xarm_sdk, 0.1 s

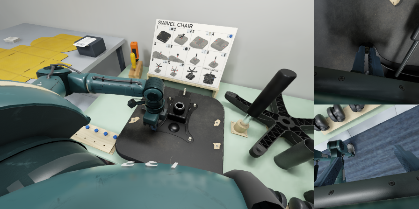R 268 -422 250, -1 0 -100, 0 -100 0, 110. L 356 213 104, 0 0 -100, 98 20 0, 9. Base. Head 32 48. Camera 96 41 587, 57 35 -74, 52 -85 0
right.set_servo_cartesian([267.7, -422.3, 250.5, 180.0, 0.6, -0.1])
right.set_gripper_position(850)
left.set_servo_cartesian([355.9, 212.9, 104.1, -179.9, -0.1, 101.4])
left.set_gripper_position(73)
base.move(0.0, 0.0, 0.0)
head.move(31.6, 47.9)

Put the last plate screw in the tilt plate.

left.set_servo_cartesian([356.0, 212.9, 101.3, -179.9, -0.1, 101.4])
left.set_gripper_position(0)
base.move(0.0, 0.1, 0.0)
